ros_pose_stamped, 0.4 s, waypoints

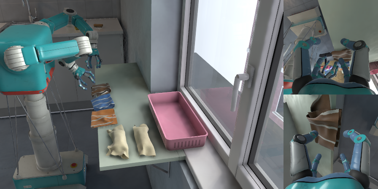R 339 69 47, 62 1 -78, -57 69 -45, 84, tips 0 -49 123, 49 0 123, 0 49 123, -49 0 123. L 371 246 89, -1 -35 -94, 85 49 -19, 69, tips 0 41 123, 42 0 123, 0 -41 123, -41 0 123. Base. Camera 461 -1494 768, 12 88 -47, 99 -14 -1
right_pose: {position: {x: 0.3391, y: 0.0693, z: 0.0475}, orientation: {x: -0.375, y: 0.867, z: -0.127, w: 0.303}}
right_gripper: {position: 0.0843}
right_thumb: {thumb_x: 0.0000, thumb_y: -0.0489, thumb_z: 0.1231}
right_index: {index_x: 0.0488, index_y: 0.0000, index_z: 0.1228}
right_middle: {middle_x: 0.0000, middle_y: 0.0487, middle_z: 0.1233}
right_ring: {ring_x: -0.0488, ring_y: 0.0000, ring_z: 0.1231}
left_pose: {position: {x: 0.3707, y: 0.2458, z: 0.0887}, orientation: {x: 0.478, y: 0.860, z: -0.156, w: 0.083}}
left_gripper: {position: 0.0693}
left_thumb: {thumb_x: 0.0000, thumb_y: 0.0413, thumb_z: 0.1228}
left_index: {index_x: 0.0416, index_y: 0.0000, index_z: 0.1228}
left_middle: {middle_x: 0.0000, middle_y: -0.0414, middle_z: 0.1228}
left_ring: {ring_x: -0.0414, ring_y: 0.0000, ring_z: 0.1231}
base: {forward: 0.0000, left: 0.0000, turn_left: 0.000}

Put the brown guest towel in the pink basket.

right_pose: {position: {x: 0.3490, y: 0.0676, z: 0.0142}, orientation: {x: -0.375, y: 0.867, z: -0.127, w: 0.303}}
right_gripper: {position: 0.0847}
right_thumb: {thumb_x: 0.0000, thumb_y: -0.0491, thumb_z: 0.1231}
right_index: {index_x: 0.0492, index_y: 0.0000, index_z: 0.1228}
right_middle: {middle_x: 0.0000, middle_y: 0.0491, middle_z: 0.1233}
right_ring: {ring_x: -0.0491, ring_y: 0.0000, ring_z: 0.1231}
left_pose: {position: {x: 0.3707, y: 0.2457, z: 0.0888}, orientation: {x: 0.478, y: 0.860, z: -0.156, w: 0.083}}
left_gripper: {position: 0.0696}
left_thumb: {thumb_x: 0.0000, thumb_y: 0.0415, thumb_z: 0.1229}
left_index: {index_x: 0.0419, index_y: 0.0000, index_z: 0.1229}
left_middle: {middle_x: 0.0000, middle_y: -0.0416, middle_z: 0.1227}
left_ring: {ring_x: -0.0417, ring_y: 0.0000, ring_z: 0.1231}
base: {forward: -0.0002, left: 0.0000, turn_left: 0.000}
